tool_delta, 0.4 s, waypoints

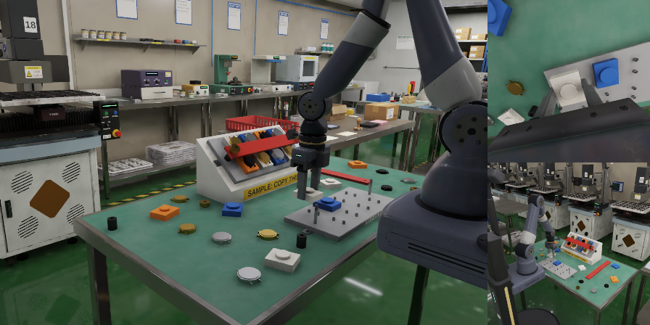R 175 327 917, -1 100 0, 67 1 75, 49. Base. Camera 404, 1 27 96, 100 -3 0

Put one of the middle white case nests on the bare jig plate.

R487517524499500502489 B500500500
